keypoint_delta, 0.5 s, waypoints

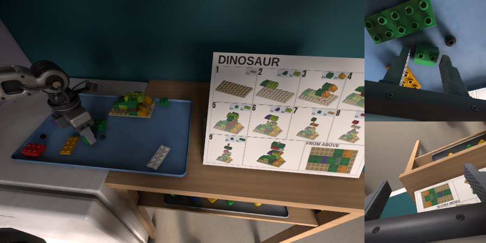R 351 201 61, 0 100 0, -97 0 26, 110. L -302 409 335, -1 100 0, 78 0 -62, 45. Base. Head 15 46. Camera 434, 0 72 70, 100 0 0

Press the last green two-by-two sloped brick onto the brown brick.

R500500500 L500502500469500525531500475 B500500500
